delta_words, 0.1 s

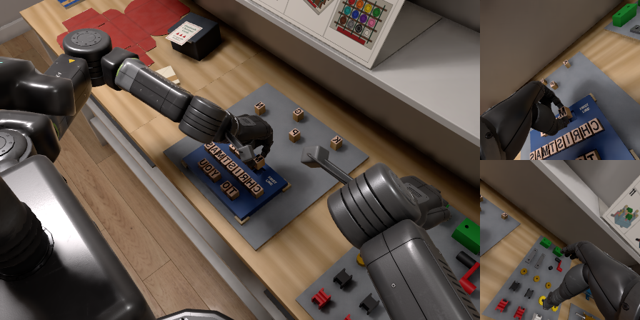R 166 580 300, 0 100 0, 78 0 63, 96, tips 15 -12 123, 21 106 124, 4 106 125, -13 107 122, -28 104 102. L -40 755 582, 0 100 0, -77 0 -64, 9, tips 15 -29 124, 16 -62 125, 6 -45 63, -10 -43 56, -22 -42 51. Base. Camera 1612, -9 79 61, 99 11 0

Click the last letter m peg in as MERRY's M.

R right 0 L left 1 down 5 away 1 tipaway 0 close 9t501491498i501509497m500500500r500500500l501501500
